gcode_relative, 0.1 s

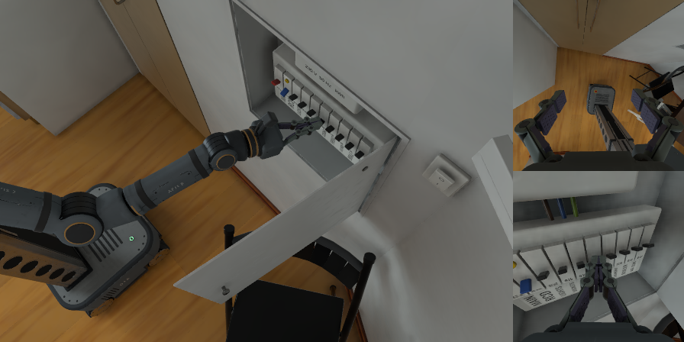R 735 -547 1069, 91 -34 -23, -36 -93 -7, 0. L 393 343 1329, 31 -16 -94, 16 -96 21, 106. Camera 388 -830 1917, 19 32 -93, 73 -67 -8

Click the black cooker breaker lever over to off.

T1 G91 G1 X-6.4 Y14.8 Z-4.4 A-0.1 B0.9 C0.7 S0.2
T2 G91 G1 X0.0 Y-0.1 Z0.0
